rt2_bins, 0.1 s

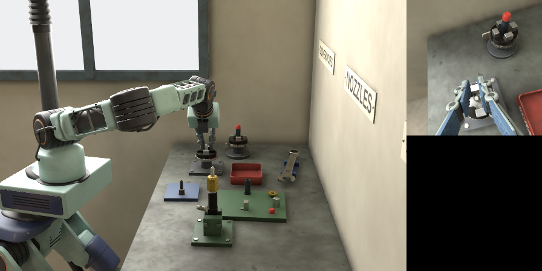R 357 362 92, -12 60 -79, 98 21 0, 17. Base. Camera 820 -1170 640, -28 91 -31, 96 29 -1

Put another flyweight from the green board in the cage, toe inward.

0 128 128 128 128 128 128 186 128 128 128
